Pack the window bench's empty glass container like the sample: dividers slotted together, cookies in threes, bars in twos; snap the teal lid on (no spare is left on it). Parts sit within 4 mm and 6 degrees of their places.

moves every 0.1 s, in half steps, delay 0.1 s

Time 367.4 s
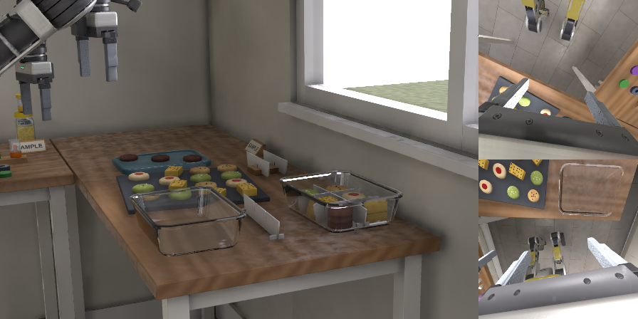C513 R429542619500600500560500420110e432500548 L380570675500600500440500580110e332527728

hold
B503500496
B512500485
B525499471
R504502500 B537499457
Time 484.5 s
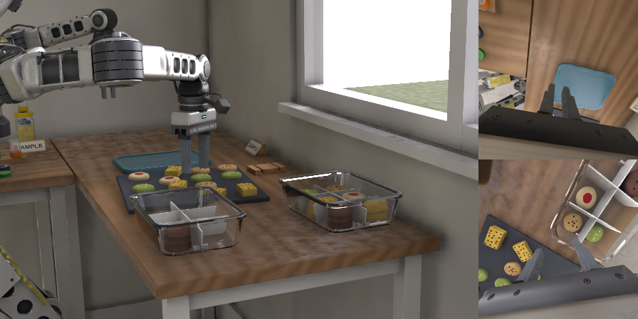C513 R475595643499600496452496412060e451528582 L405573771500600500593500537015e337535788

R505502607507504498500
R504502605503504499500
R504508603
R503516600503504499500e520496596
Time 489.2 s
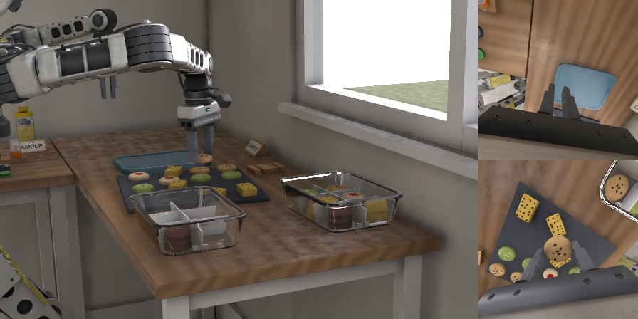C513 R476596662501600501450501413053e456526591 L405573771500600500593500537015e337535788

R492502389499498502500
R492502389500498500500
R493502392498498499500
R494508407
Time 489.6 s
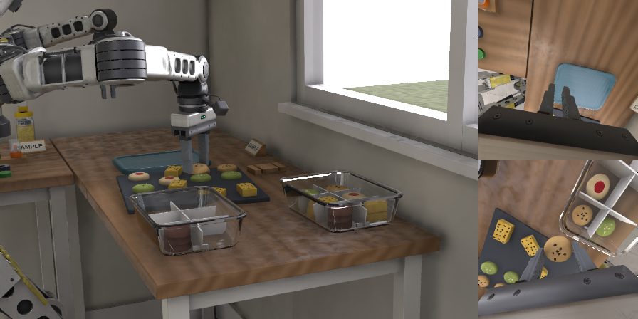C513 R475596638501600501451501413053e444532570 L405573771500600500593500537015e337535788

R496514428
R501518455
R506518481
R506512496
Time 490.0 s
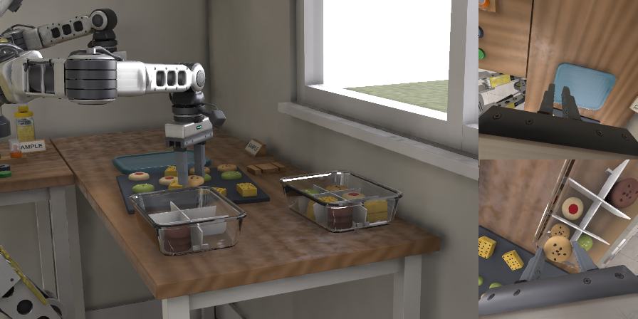C513 R474599624500600500452501412053e437536562 L405573771500600500593500537015e337535788

R502504501500498500500
hold
hold
hold
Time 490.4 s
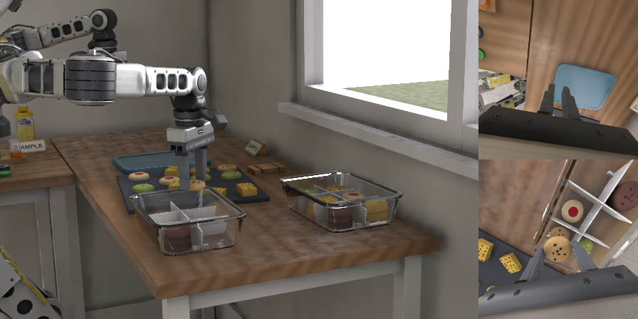C513 R475600624500600500452500412053e438536563 L405573771500600500593500537015e337535788

R500524500
R499546497
R500554496
R500552496
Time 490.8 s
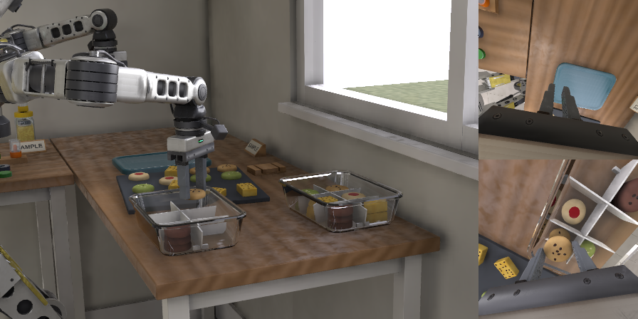C513 R474608624500600500452500412053e438537563 L405573771500600500593500537015e337535788

R499542497e505498509
R498530499
R500516500500500500500
hold
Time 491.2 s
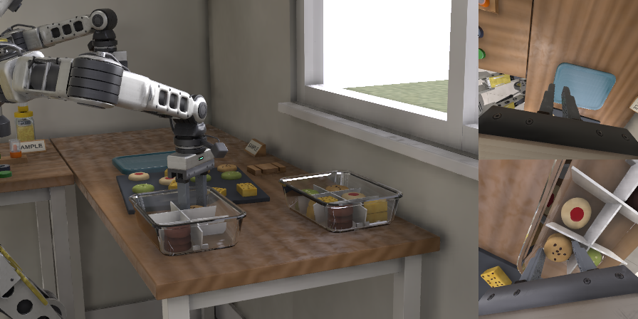C513 R474615623500600500452500412053e439537564 L405573771500600500593500537015e337535788

hold
hold
R500498500500500500510
R500498500500500500503
R502486501
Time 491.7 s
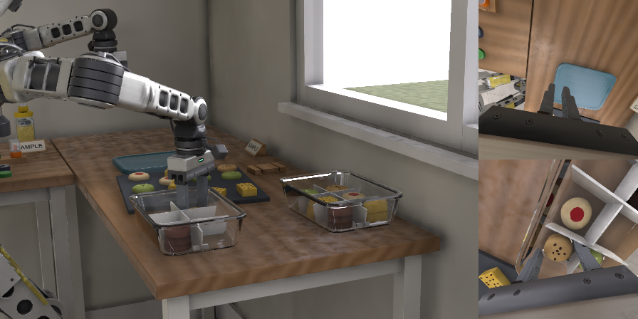C513 R474615623500600500452500412061e439537564 L405573771500600500593500537015e337535788

R501462503
R501436509
R497416518
R492422542500500500504
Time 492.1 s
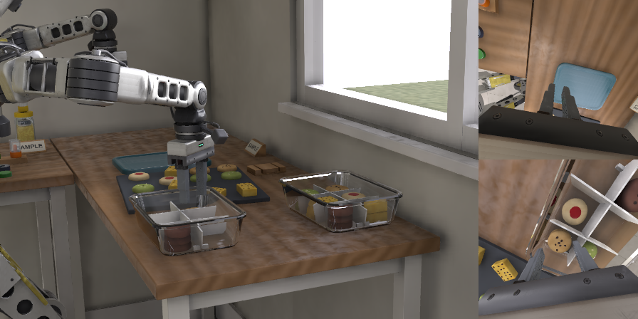C513 R474602625500600500452500412056e439535564 L405573771500600500593500537015e337535788

R482450572
R473478595499502502500e550464563
R470494602 Le498492499
R469498604500502500500
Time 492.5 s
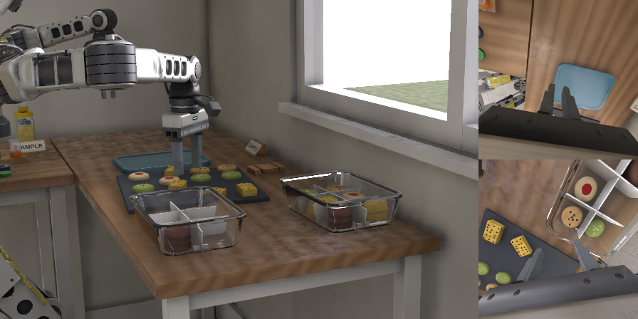C513 R469595644500600500452500413060e448529576 L405573771500600500593500537015e337535788

R469500604
R469502604500502500500
R469502604
R469500604502502501500
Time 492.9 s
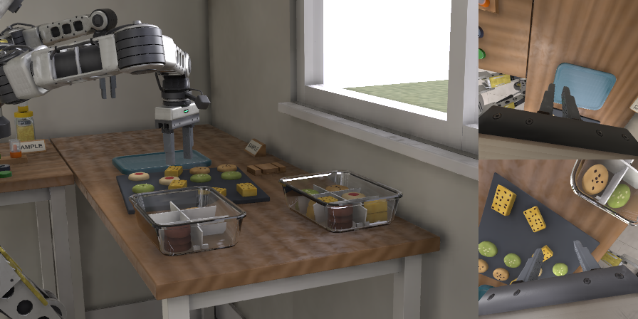C513 R463595667500600499450499413060e457525597 L405573771500600500593500537015e337534788

R471500605e518488600
R472506603e512494606
R470516602500502500500e505504605
R473528588e500512592
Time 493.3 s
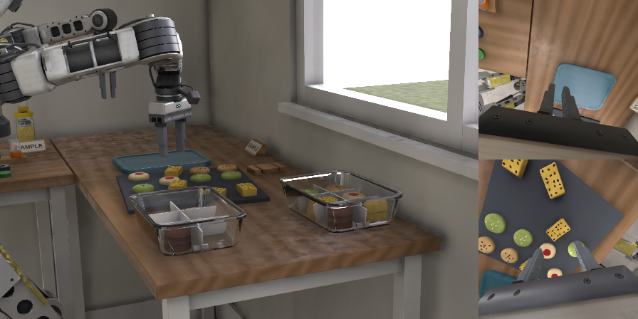C513 R456597689500600499449499414060e460524620 L405573771500600500593500537015e337534788

R479538569
R489540543503500499500
R500532515
R504518500
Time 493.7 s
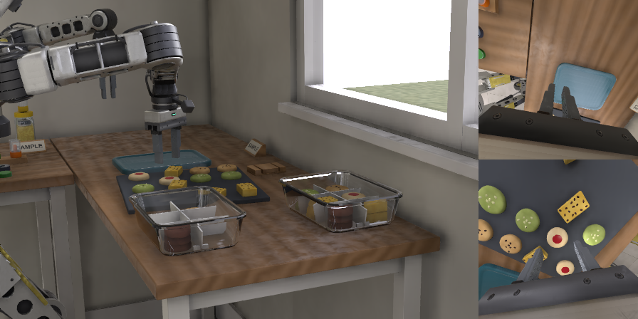C513 R453605699500600500449500414060e460528631 L405573771500600500593500537015e337534788

hold
hold
hold
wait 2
R501516498
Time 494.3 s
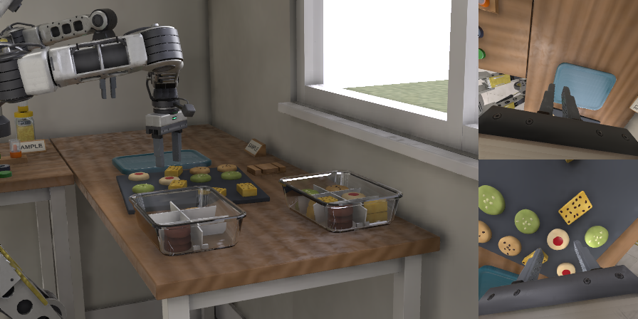C513 R454605699500600500449500414060e460529630 L405573771500600500593500537015e337534788

R503532499
R503538499
R500536500
R500532500
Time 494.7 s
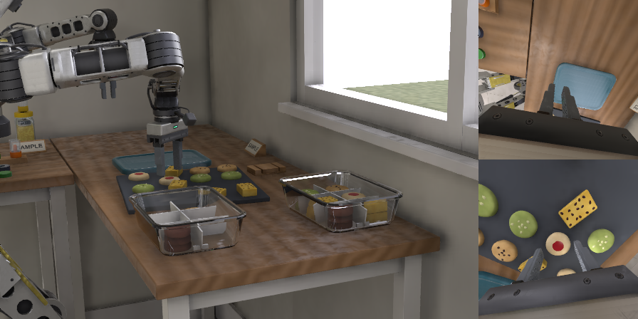C513 R454613699500600500449500414060e460532631 L405573771500600500593500537015e337534788

R500530500500502500500
R500518500
hold
hold
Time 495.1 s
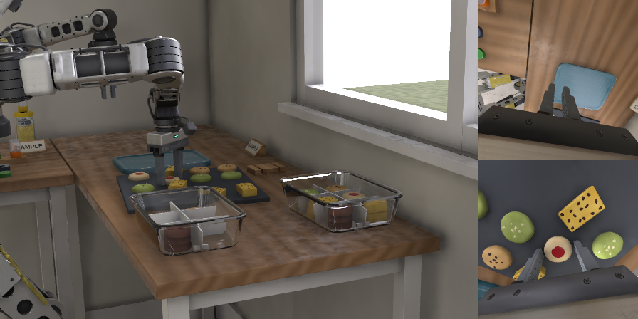C513 R454617699500600500448500414060e460535632 L405573771500600500593500537015e337534788

R500500500500500500497
R500500500500500500496
hold
R500498500500500500497
hold
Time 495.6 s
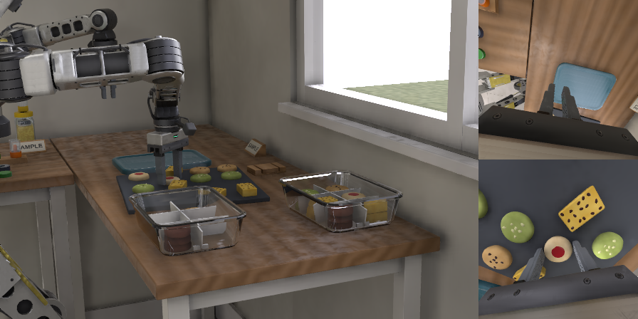C513 R454617699500600500448500414054e460535632 L405573771500600500593500537015e337534788

R500500500500500500497
hold
hold
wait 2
R500470500
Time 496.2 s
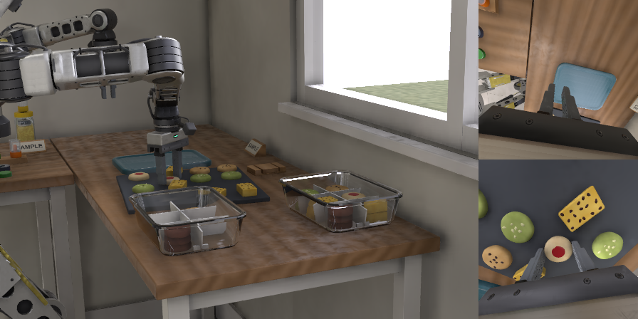C513 R454617699500600500448500414053e460535632 L405573771500600500593500537015e337534788

R501436498
R505412487
R507410471e498448456
R518434438e499460431
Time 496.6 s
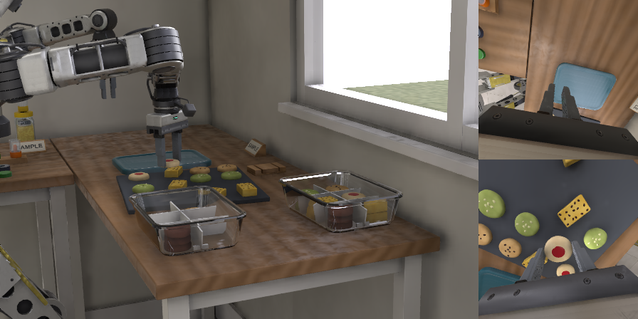C513 R455600696500600500448500414053e460526626 L405573771500600500593500537015e337534788

R527466412500498500500e500482408
R531488396e496498395
R531496394e489504397
R531500394497498501500e482508398
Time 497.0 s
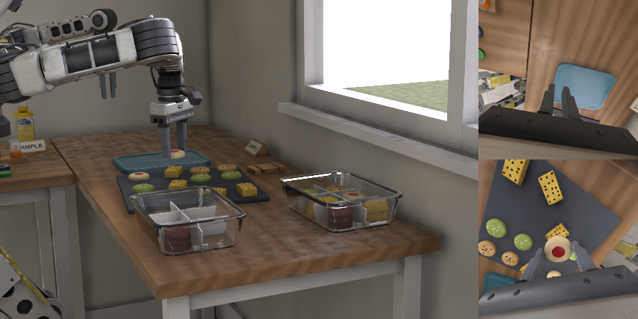C513 R461596675500600501449501414053e459524604 L405573771500600500593500537015e337534788

R531500394e474510397
R531502394e467516399
R531502394e460518405
R531500394500498500500e454520411
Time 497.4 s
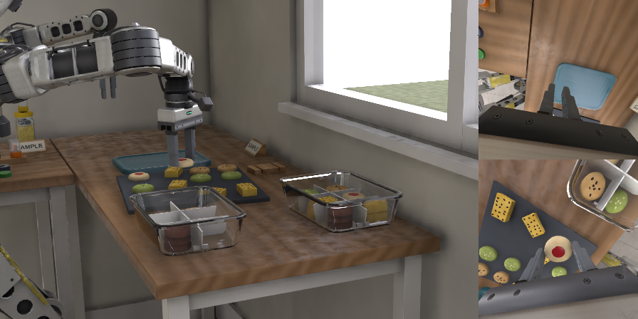C513 R468596652500600500450500413053e452527582 L405573771500600500593500537015e337534788

R531500394
R531500394
R531500394498500499500
R533500395498498499500
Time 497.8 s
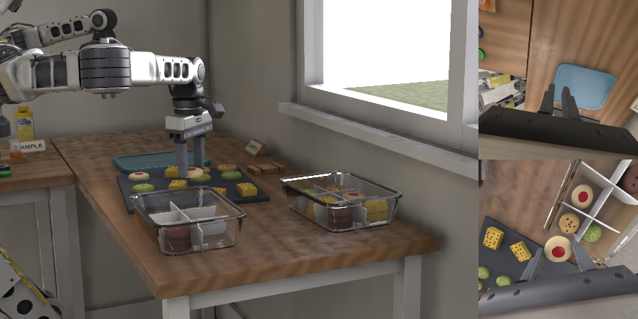C513 R475596628500600501451501413053e440533565 L405573771500600500593500537015e337534788

R532502399
R527508410
R520512428
R514516458
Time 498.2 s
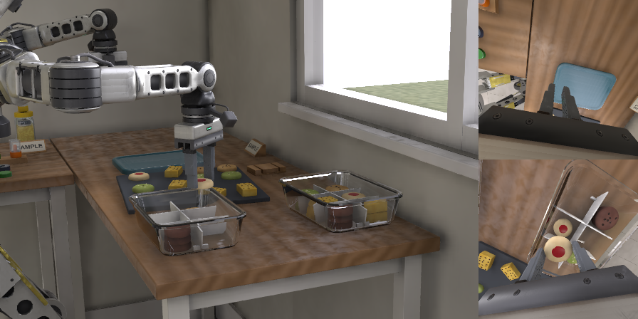C513 R481597609500600500452500413053e431539557 L405573771500600500593500537015e337534788

R509518482
R506512496
hold
hold
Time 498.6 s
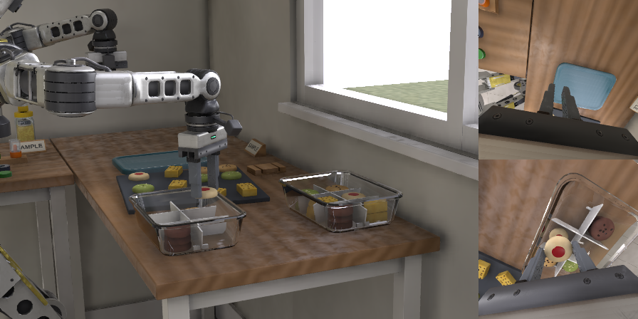C513 R482600607500600500452500413053e430539557 L405573771500600500593500537015e337534788

hold
hold
R498524499500498500500
R496548499
R496558499500498500500
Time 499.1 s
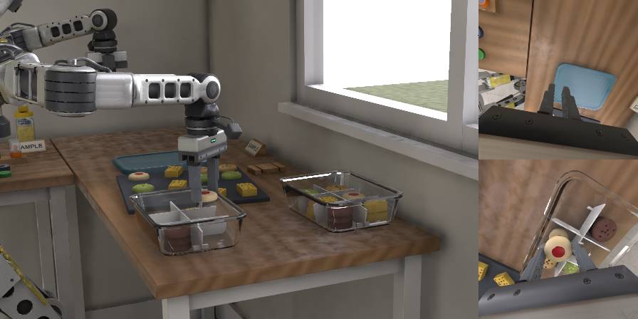C513 R482605607500600500452500412053e430539557 L405573771500600500593500537015e337534788

R496554500
R498544499
R498532499
R498518499
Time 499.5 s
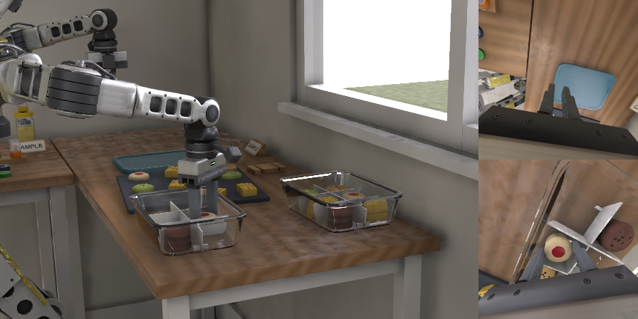C513 R481614607500600500453500412053e432540558 L405573771500600500593500537015e337534788

hold
hold
hold
R500498500500500500503
hold
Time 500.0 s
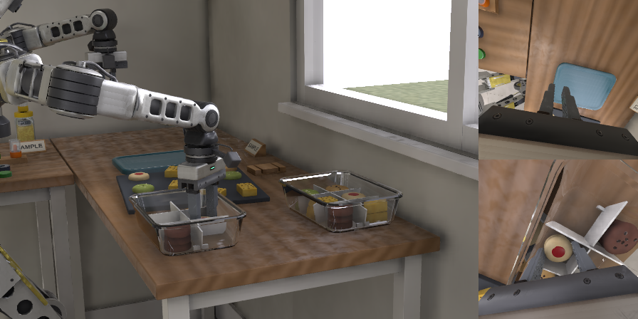C513 R481615606500600500453500412056e432540558 L405573771500600500593500537015e337534788

R502486501
R502462501
R500438504
R497420512
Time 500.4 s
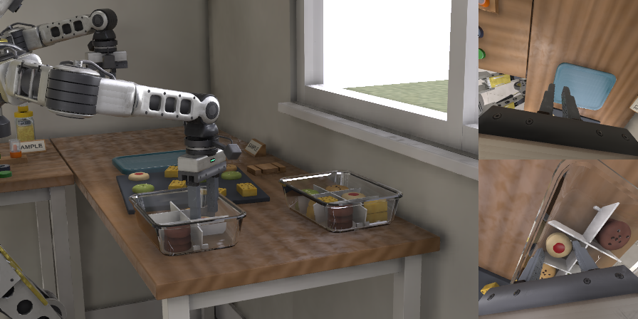C513 R481608607500600500453500412056e431540557 L405573771500600500593500537015e337534788

R487424532500500500504
R470446559500502500500
R455472581
R449490590
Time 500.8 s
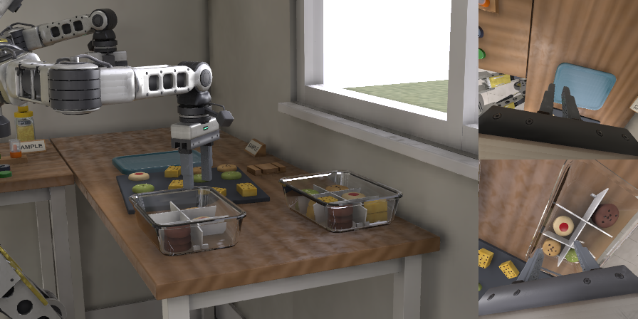C513 R475595618501600500452500412060e434538559 L405573771500600500593500537015e337534788

R449500591500502500500e542472540
R448502593e549474550
R449500591e550472559
R447504591501502503500e551476567
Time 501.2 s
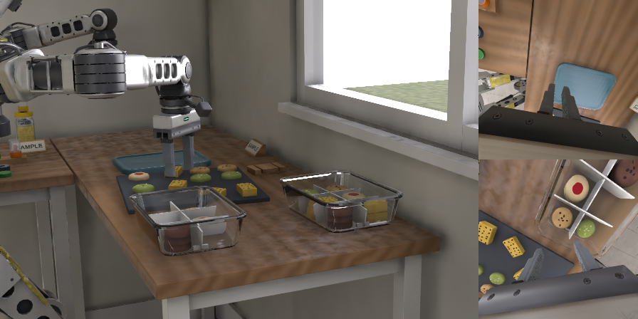C513 R464595638501600499451500413060e444532570 L405573771500600500593500537015e337534788

R449500591
R448500593502502501500
R447502591
R447502591500502500500
